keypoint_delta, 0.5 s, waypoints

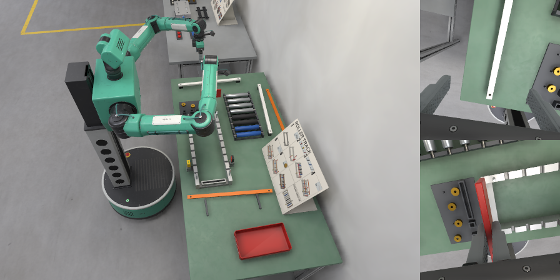R 32 1089 1183, 0 100 1, 15 1 -99, 7. L -38 1104 1549, 0 100 0, 18 0 -98, 110. Base. Camera 1350, 2 80 61, 100 -3 0

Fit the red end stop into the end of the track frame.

R564535318501499493498499507 L500500500 B500500500
